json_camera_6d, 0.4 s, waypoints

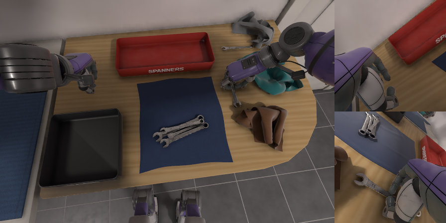R 228 -83 584, 0 40 92, -100 5 -2, 1, tips 18 35 106, 19 57 108, 6 44 70, -10 41 62. L -215 -83 484, 0 41 91, 5 91 -41, 6, tips 18 -32 107, 18 -62 108, 6 -44 74, -10 -40 66. Base. Head 0 66. Camera 496, 0 -41 -91
{"right": {"position": [0.228, -0.083, 0.584], "rotation": [0.053, 0.915, -0.400, -0.999, 0.050, -0.017], "gripper": 0.001, "thumb": [0.018, 0.035, 0.106], "index": [0.019, 0.057, 0.108], "middle": [0.006, 0.044, 0.070], "ring": [-0.010, 0.041, 0.062]}, "left": {"position": [-0.215, -0.083, 0.484], "rotation": [0.999, -0.047, 0.023, 0.053, 0.911, -0.409], "gripper": 0.006, "thumb": [0.018, -0.032, 0.107], "index": [0.018, -0.062, 0.108], "middle": [0.006, -0.044, 0.074], "ring": [-0.010, -0.040, 0.066]}, "base": [0.000, 0.000, 0.000], "head": [-0.001, 1.153]}

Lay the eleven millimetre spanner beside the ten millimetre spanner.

{"right": {"position": [0.228, -0.084, 0.581], "rotation": [0.053, 0.915, -0.400, -0.999, 0.050, -0.017], "gripper": 0.000, "thumb": [0.018, 0.038, 0.105], "index": [0.020, 0.053, 0.107], "middle": [0.006, 0.044, 0.068], "ring": [-0.010, 0.041, 0.061]}, "left": {"position": [-0.215, -0.083, 0.484], "rotation": [0.999, -0.047, 0.023, 0.053, 0.911, -0.410], "gripper": 0.006, "thumb": [0.018, -0.032, 0.107], "index": [0.018, -0.062, 0.107], "middle": [0.006, -0.044, 0.074], "ring": [-0.010, -0.041, 0.066]}, "base": [0.000, 0.000, 0.000], "head": [-0.001, 1.150]}
